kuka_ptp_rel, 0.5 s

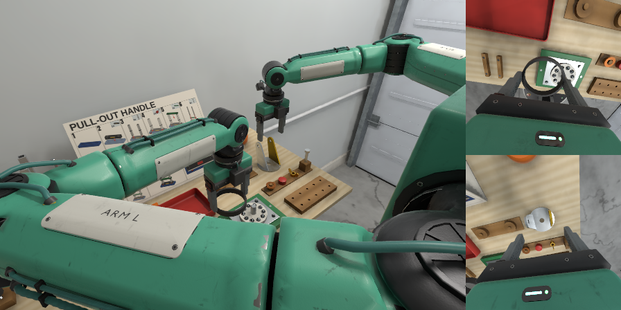R joints 88 38 -96 92 88 -83 60, 631 -194 132, -1 0 -100, -10 -100 0, 85. L joints 85 37 -95 117 82 -84 79, 484 112 125, 1 -1 -100, -4 -100 1, 87. Torso joints 609. Base. Camera 103 403 598, 64 -51 -58, -64 -77 -2

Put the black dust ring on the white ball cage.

R: PTP_REL {A1 0.04, A2 0.01, A3 0.02, A4 0.05, A5 0.02, A6 -0.05, A7 0.04}
L: PTP_REL {A1 -2.99, A2 -8.57, A3 -2.86, A4 -2.40, A5 -4.19, A6 2.07, A7 6.97}
L: GRIP(77.5)
SET_torso({t1 -0.8})
